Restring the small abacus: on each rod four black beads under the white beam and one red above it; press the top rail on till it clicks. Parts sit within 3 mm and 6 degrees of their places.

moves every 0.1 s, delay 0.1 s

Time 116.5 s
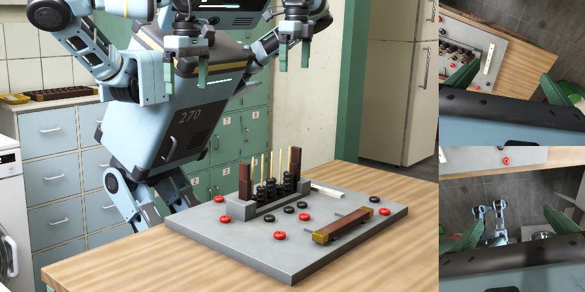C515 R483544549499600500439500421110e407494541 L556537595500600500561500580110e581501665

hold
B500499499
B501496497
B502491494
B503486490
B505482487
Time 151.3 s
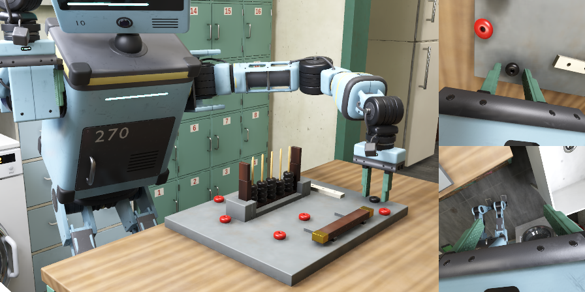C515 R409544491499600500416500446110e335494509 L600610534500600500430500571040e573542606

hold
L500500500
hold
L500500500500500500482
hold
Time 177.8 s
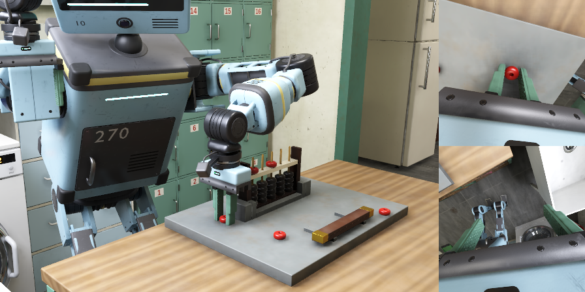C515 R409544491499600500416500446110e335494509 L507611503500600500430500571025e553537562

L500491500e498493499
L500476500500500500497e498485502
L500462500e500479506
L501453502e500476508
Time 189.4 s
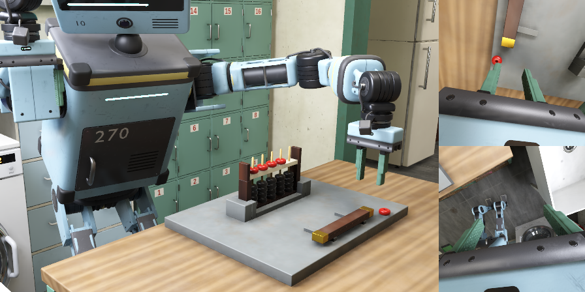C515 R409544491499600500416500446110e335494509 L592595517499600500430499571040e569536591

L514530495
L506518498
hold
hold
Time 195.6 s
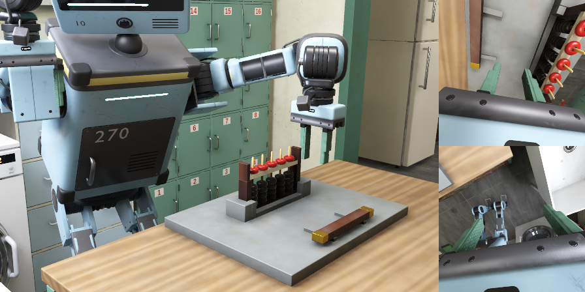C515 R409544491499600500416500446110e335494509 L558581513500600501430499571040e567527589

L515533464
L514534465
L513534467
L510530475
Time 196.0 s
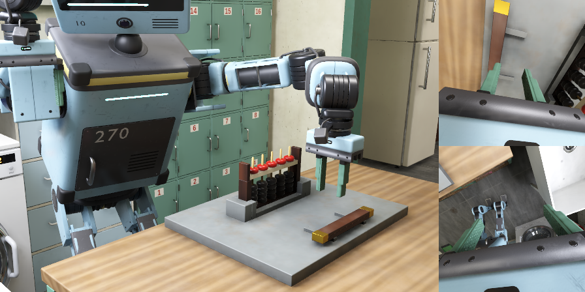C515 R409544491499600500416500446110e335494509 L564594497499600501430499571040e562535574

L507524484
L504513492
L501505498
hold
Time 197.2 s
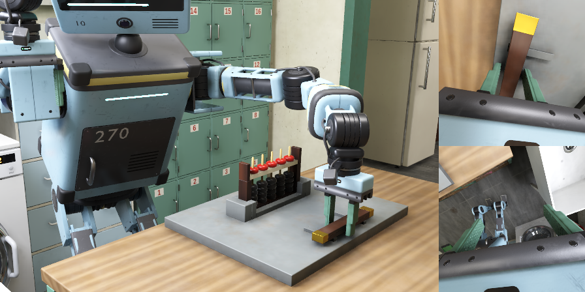C515 R409544491499600500416500446110e335494509 L567610490500600500430500571040e557545565

hold
L500500500500500500460
hold
hold
hold
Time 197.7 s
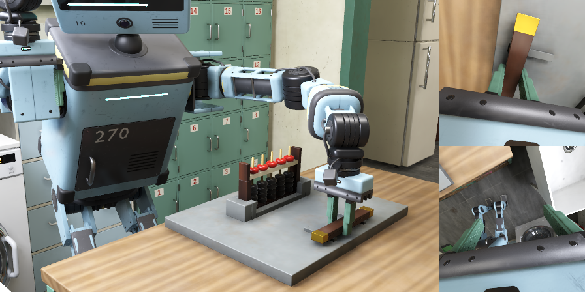C515 R409544491499600500416500446110e335494509 L567610490500600500430500571026e557545565

hold
hold
L499493502
L495481505e504485507
L489470511
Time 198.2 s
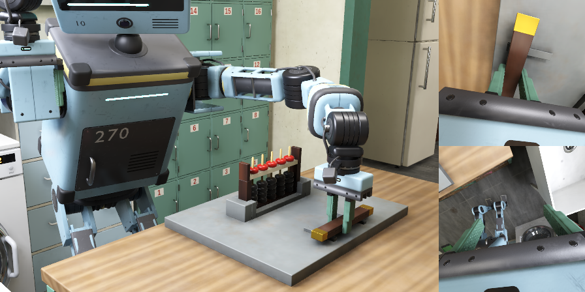C515 R409544491499600500416500446110e335494509 L567608490500600500430500571025e557544566

L481464519
L476465525
L474467528
L472470529
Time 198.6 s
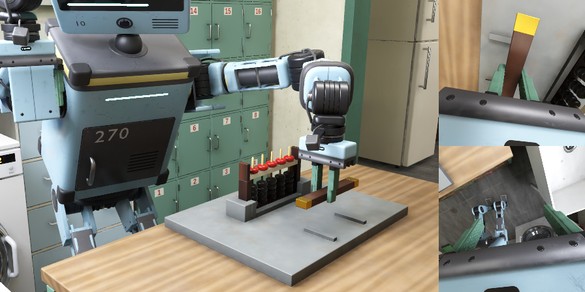C515 R409544491500600500416500446110e335494509 L559594499500600499430501571025e562535574

L470472530
L469474531501499501500
L469476531e504484520
L469479532e503484520
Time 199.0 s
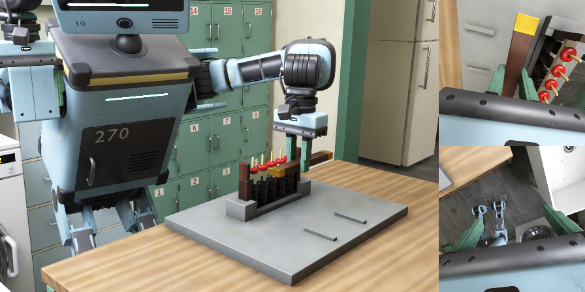C515 R409544491500600500416500446110e335494509 L546582512500600500429500571025e566528585

L468482533
L472490528
L481500519
L489505510
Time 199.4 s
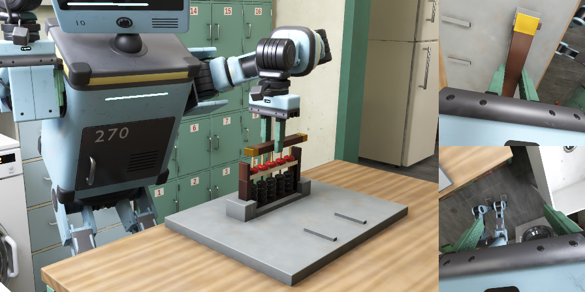C515 R408544491499600500416500446110e335494509 L533576525500600500429500571025e567523594

hold
L499501500500500500500
L500500500
hold
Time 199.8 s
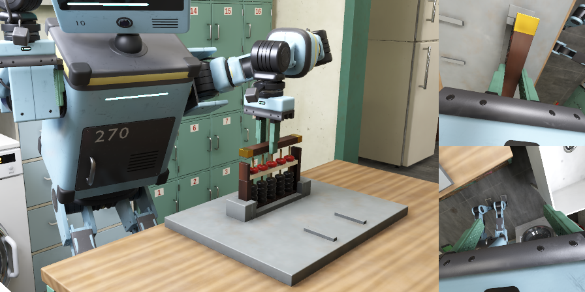C515 R409544491499600500416500446110e335494509 L532577526500600500429500571025e567523595

L500500500
L500502500
L500504500
L501505500
L501505500
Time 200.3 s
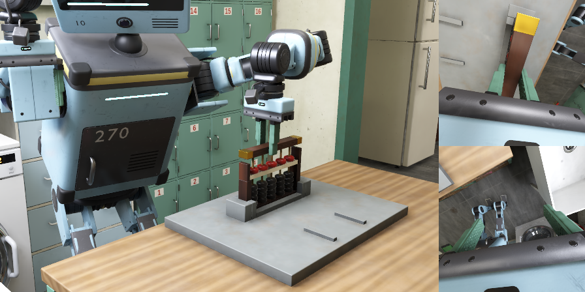C515 R409544491499600500416500446110e335494509 L532578526500600500429500571025e568523595

L500505500
L500506500
L500506500
L500505500
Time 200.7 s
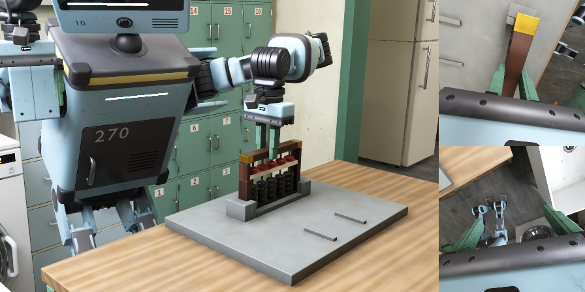C515 R409544491499600500416500446110e335494509 L532581526500600500429500571025e568525594

L500507500
L500509500
L500510500
L500511500
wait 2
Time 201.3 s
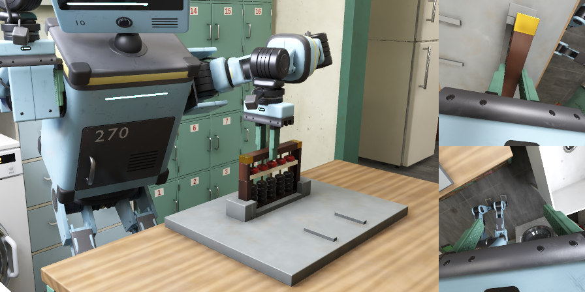C515 R408544491500600500416500446110e335494509 L532581526500600500429500571025e568525594

L500506500
L500502500
L500500500
L500498500
hold
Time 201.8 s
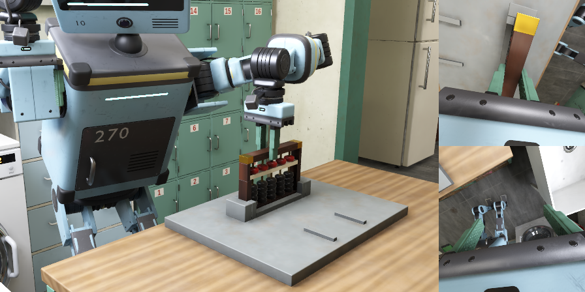C515 R409544491499600500416500446110e335494509 L532581526500600500429500571025e568525594

hold
hold
L499498500500500500527
hold
hold
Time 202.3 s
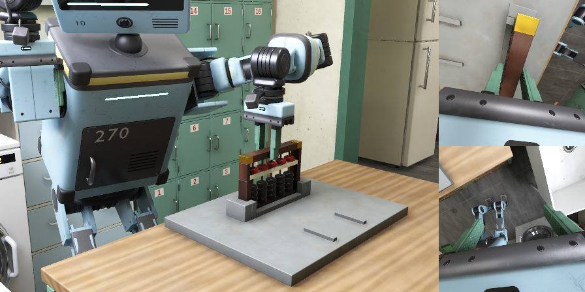C515 R409544491500600500416500446110e335494509 L532580526499600500429500571039e568525595

hold
hold
hold
L500496500e498494500
L500487500
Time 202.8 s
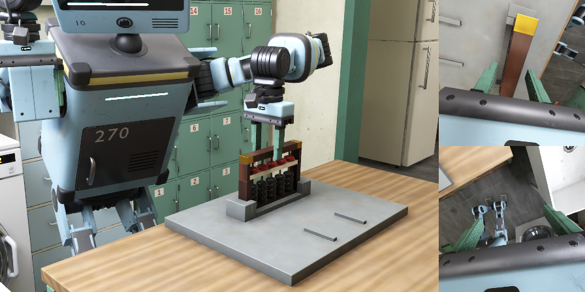C515 R409544491499600500416500446110e335494509 L532580526499600500429500571052e568525594

L500477501
L499469504
L498465508
L496464514
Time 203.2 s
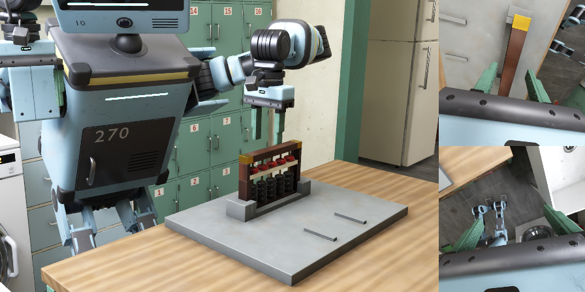C515 R409544491499600500416500446110e335494509 L531569527499600500429500571052e567520596

L494468519
L493474523e498487516
L494482521
L495489517
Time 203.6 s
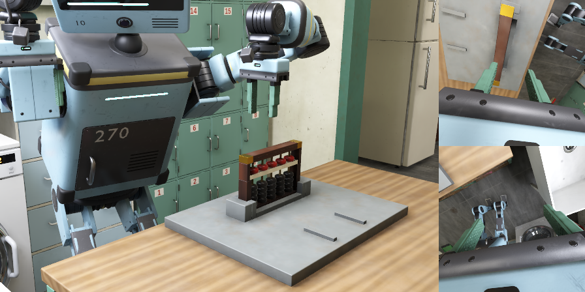C515 R409544491500600500416500446110e335494509 L529556536500600499429500571052e566515601

L497495511
hold
hold
L500500500
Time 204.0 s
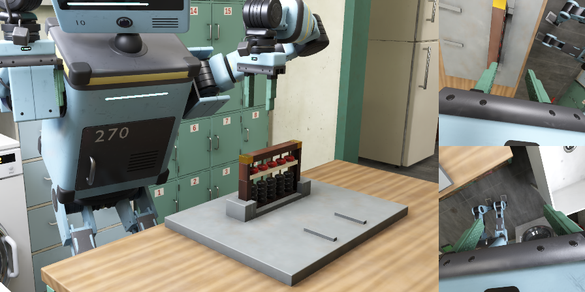C515 R409544491499600500416500446110e335494509 L528554540500600500429500570052e566514605

hold
hold
hold
hold
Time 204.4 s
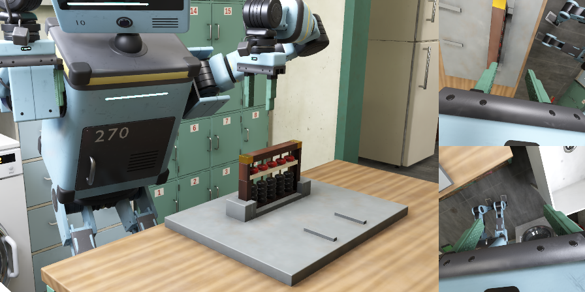C515 R409544491499600500416500446110e335494509 L528554540500600500429500570052e566514605

hold
hold
hold
hold
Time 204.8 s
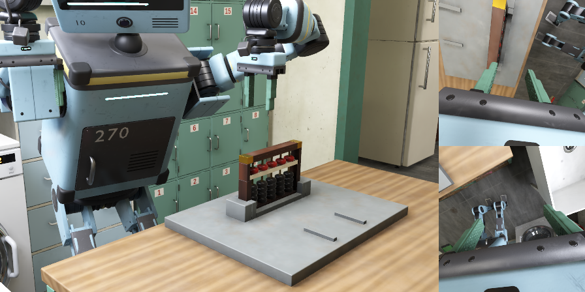C515 R409544491499600500416500446110e335494509 L528554540500600500429500570052e566514605

done
